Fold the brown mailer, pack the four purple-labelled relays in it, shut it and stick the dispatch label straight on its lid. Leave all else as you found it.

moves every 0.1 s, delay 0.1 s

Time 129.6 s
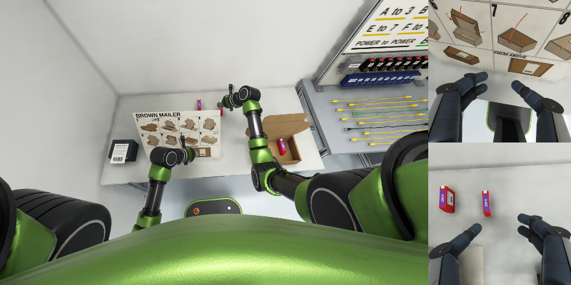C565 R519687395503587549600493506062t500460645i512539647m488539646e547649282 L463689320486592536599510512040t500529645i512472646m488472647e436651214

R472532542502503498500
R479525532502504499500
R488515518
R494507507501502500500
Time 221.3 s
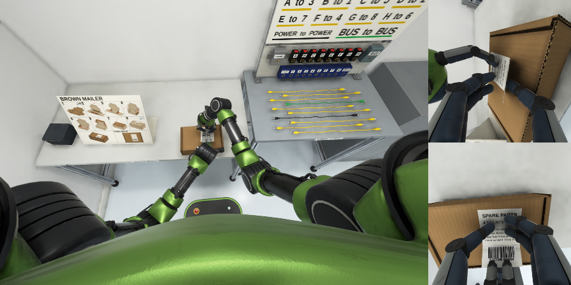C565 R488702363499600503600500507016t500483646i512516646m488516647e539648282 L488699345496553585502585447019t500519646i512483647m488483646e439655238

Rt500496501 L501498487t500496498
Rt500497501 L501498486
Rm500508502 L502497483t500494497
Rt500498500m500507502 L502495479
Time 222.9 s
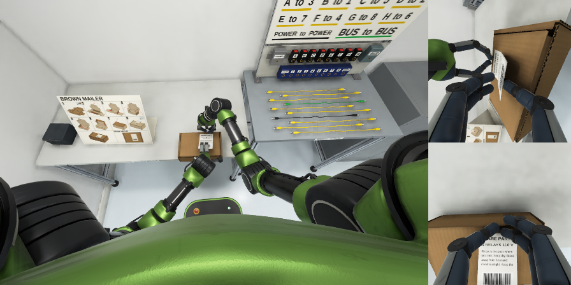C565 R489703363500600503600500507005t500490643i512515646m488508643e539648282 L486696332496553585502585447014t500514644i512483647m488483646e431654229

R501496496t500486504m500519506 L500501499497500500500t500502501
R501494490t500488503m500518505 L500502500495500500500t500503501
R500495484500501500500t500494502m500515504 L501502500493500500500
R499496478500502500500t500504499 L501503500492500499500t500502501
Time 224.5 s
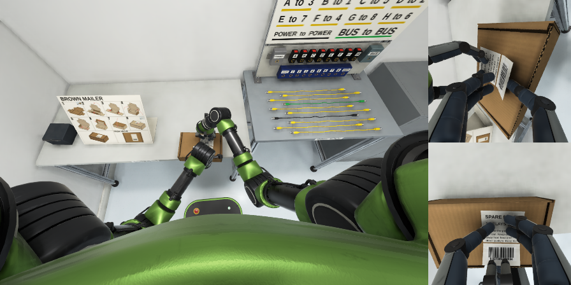C565 R487703351500600503600500503017t500483645i512516646m488517646e541652272 L486700331497572569503569428020t500520646i512483647m488483646e437655236

Lt500498499
Ri500500501 L500500499
Rt500500501 L499499496
Rm500497500 L499499494
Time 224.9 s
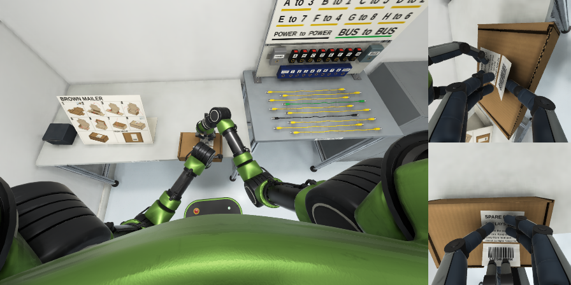C565 R487703351500600503600500503017t500483645i512516647m488517647e541652272 L486700331497572569503569428018t500518646i512483647m488483646e437655236

L499499492
Ri500501500 L499499492
L499499492
L500499493
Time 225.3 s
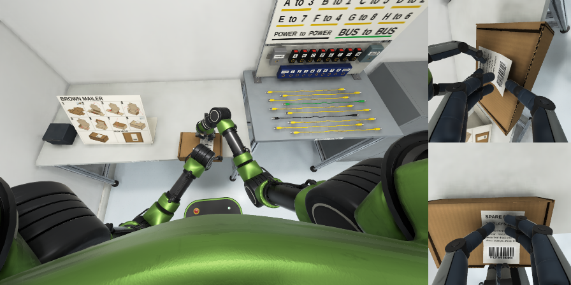C565 R487703351500600504600500503016t500483645i512516647m488515647e541652272 L486700329497572569503569428018t500518645i512483647m488483646e436655234

L500499493
Ri500499500 L500499493
L500499494
hold
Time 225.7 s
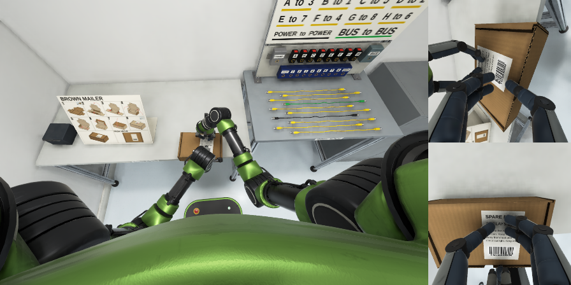C565 R487703351499600504600501503016t500484645i512517647m488515646e541652272 L486699326496572569503569428018t500518645i512483647m488483646e435654233

hold
Rt500499501
hold
Rt500498501
R501506498m500499501 L499500498
R501500498 L498501493501501500500
R501495499m500500501 L496502486501503500500
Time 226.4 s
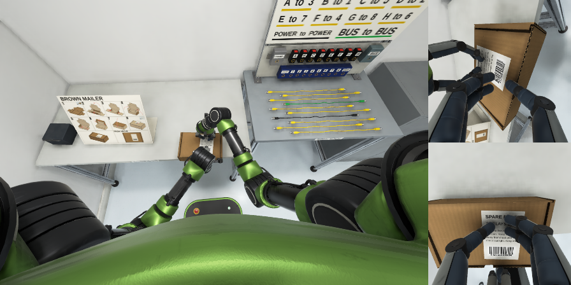C565 R487703351499600504600501503016t500483646i512516647m488515647e541652271 L486699326497572569503569428018t500518645i512483647m488483646e434654232

R501491501t500498500 L495504477502505500500
R501488504500501500500t500499500m500501500 L493506471503506500500
R502490507501502500500t500501499m500501499 L492512470505505500500
R502493510 L491520474506504500500
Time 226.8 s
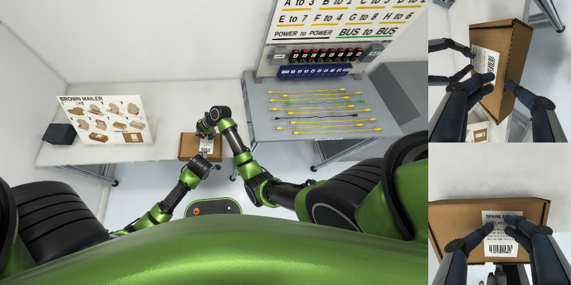C565 R488700351500600503600500502017t500482646i512516647m488515647e542652271 L484701318500570571499571430018t500518645i512483647m488483646e429653226

R502497512500503500500 L491527482507503500500
R502498513500503500500 L491532490507501499500
R503499513500503500500 L492534498506500499500
R503499512500502500500 L494530505505500500500
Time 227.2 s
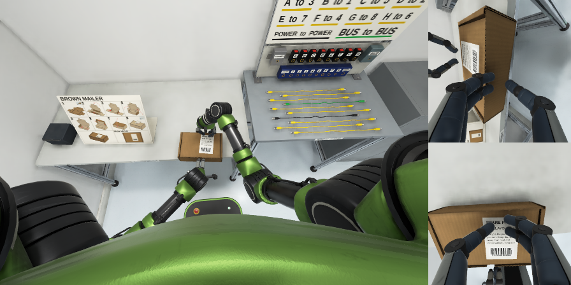C565 R489699356500600503600500499016t500483645i512516647m488516646e541651274 L481710313502564576498576436018t500518645i512483647m488483646e422650220

R503499510500502500500 L497519512
R502499507 L499509516
L501502519
L501500519
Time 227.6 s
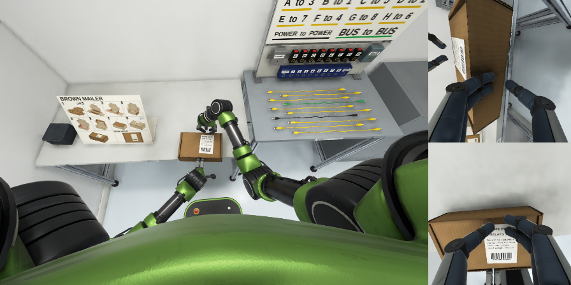C565 R489699359500600503600500497016t500483645i512516647m488516646e540650277 L480716317502562579498579438018t500518645i512483646m488483646e423651220

L501500519
L501500519i500499500
L501500519
L501500519m500499501
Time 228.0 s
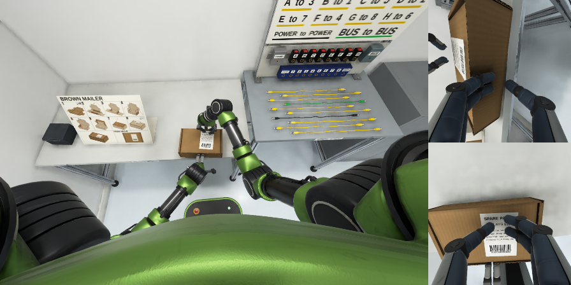C565 R489699359500600503600500497016t500483645i512516647m488516646e540650277 L480716324503562579498579438018t500518645i512484646m488483646e427652223

L500500515
L501499511
L500499506
hold
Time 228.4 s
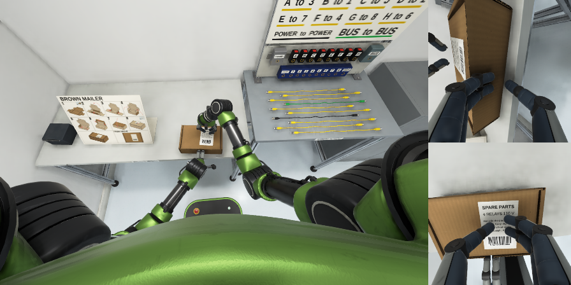C565 R489699359500600503600500497016t500483645i512516647m488516646e540650277 L480716329502562579497579438018t500518645i512483646m488483647e431653225

hold
hold
R500502499
R500504500
R500508500
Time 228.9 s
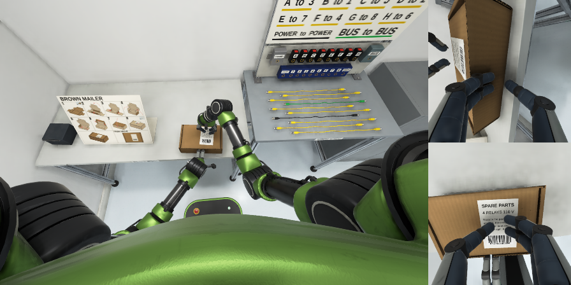C565 R489699359500600503600500497016t500483645i512516647m488516646e540650277 L480716329502562579497579438018t500518645i512483646m488484647e431653226

R501510500
R501512499 Lm500498500
R501512497
R500509491
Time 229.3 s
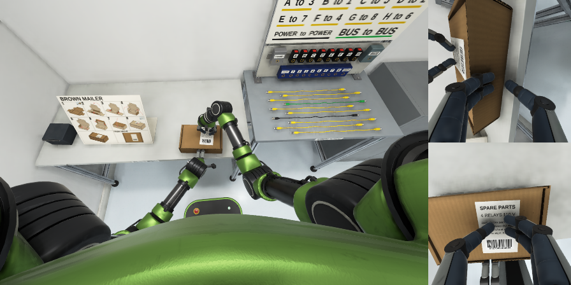C565 R489703359500600503600500497016t500483645i512516647m488516646e540650277 L480716329502562579497579438018t500518645i512483646m488483647e431653226

R500507485
R500507479
R501507477t500499501i500501501m500501501
R501506477i500502501
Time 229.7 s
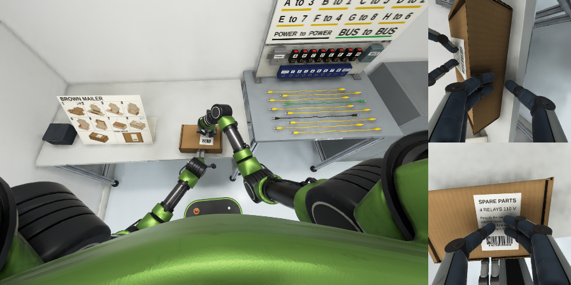C565 R489703356500600504600500497014t500484645i512514646m488515646e541651275 L480716329502562579498579438018t500518645i512483646m488483646e431653226

R501506476i500503501m500502501
R500507476t500497502m500503502 Lm500499501
R501507476i500503501m500504502
R501507476
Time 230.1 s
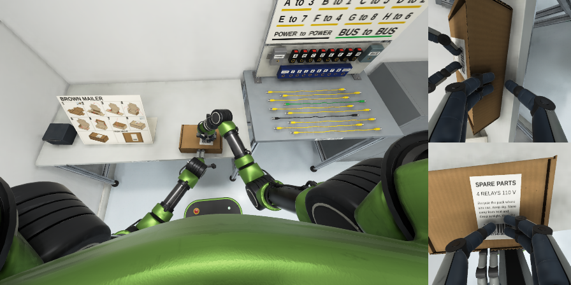C565 R489703349499600504600501497014t500485645i512515646m488515646e543652269 L480716329502562579497579438018t500518645i512483646m488483646e431653226

R501505477m500504502
R501496482t500496502
R502485488 Lm500498501
R504475496t500497501
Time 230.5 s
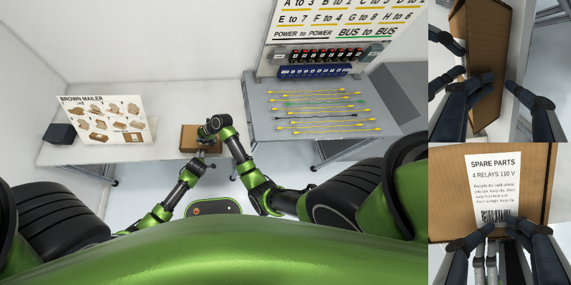C565 R489703343500600503600500497018t500482646i512517647m488517648e545654264 L480716329502562579497579438018t500518645i512483646m488483647e431653226

R507470500t500500499i500499500m500499499
R508473502t500502499m500498499
R508479501t500502499
Lm500498500
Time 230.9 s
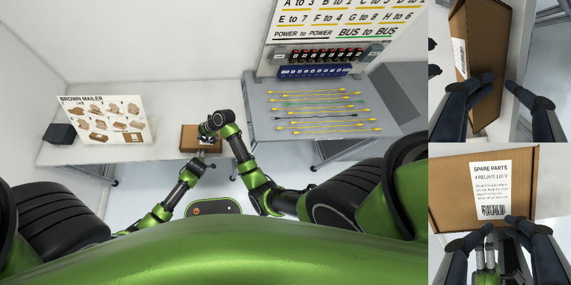C565 R491694343500600503600500497018t500482646i512517647m488517647e545654263 L480716329502562579498579438018t500518645i512483646m488483647e431653226

R503494500
hold
hold
Lm500499500
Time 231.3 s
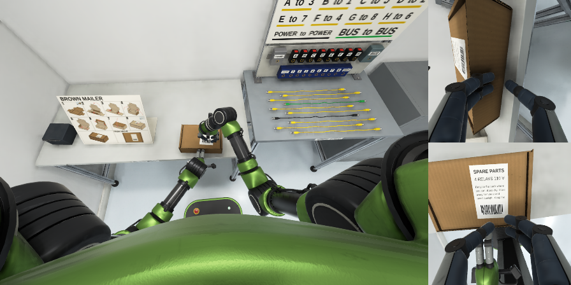C565 R492692343500600503600500497017t500482646i512516647m488516647e545654264 L480716329502562579498579438018t500518645i512483646m488483647e431653226

hold
R504498498t500493500i500508500m500507500 L498495491t500509500i500491500m500489500
R511494495t500488500i500512500m500512500 L493487477t500511500i500489500m500485500
R521488491 L483479468m500488500
R532481487 L471473470m500496500
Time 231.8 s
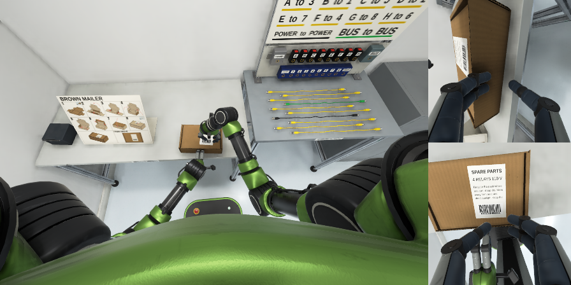C565 R494691342500600503600500497032t500475646i512524647m488524647e545654263 L479714325502562578497578438035t500526645i512475646m488473647e430653224

R539477484 L462470478m500501500
R543476484 L457469485
R540478485 L460472488
R534482488 L467477491
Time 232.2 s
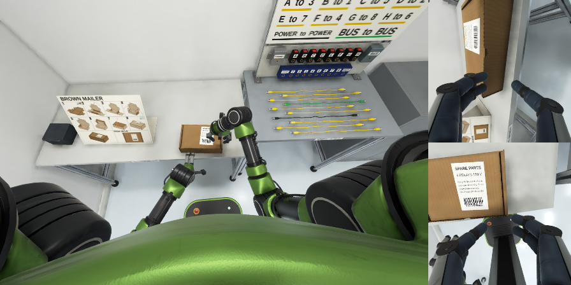C565 R507683338499600504600501497041t500471646i512528647m488528647e549655258 L466704318503562578498578438040t500529645i512472646m488471647e425649212

R523487491 L478484493
R512493495 L488491496
R505497498
hold
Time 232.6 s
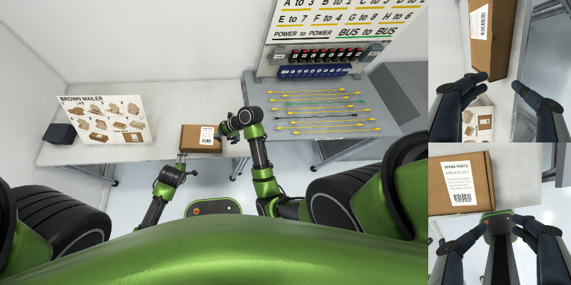C565 R514679335500600503600501497041t500471646i512528647m488528647e550655254 L459699316503562578497578438040t500529645i512472646m488472647e427646203

hold
hold
hold
hold
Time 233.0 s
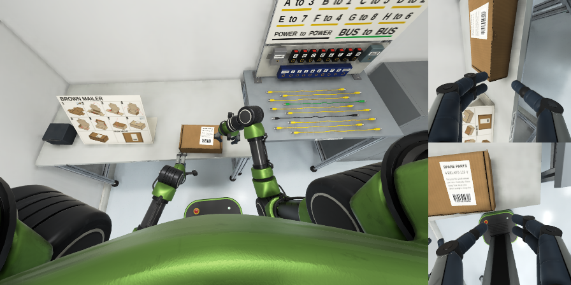C565 R514679335500600503600500497041t500471646i512528647m488528647e551655254 L459699316502562578497579438040t500529645i512472646m488472647e427646203

hold
hold
hold
hold
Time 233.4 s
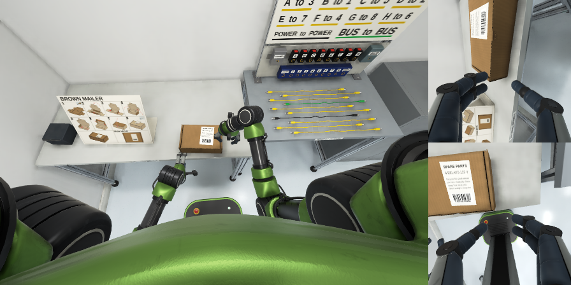C565 R514679335500600503600500497041t500471646i512528647m488528647e551655254 L459699316502562579497579438040t500529645i512472646m488472647e427646203

done
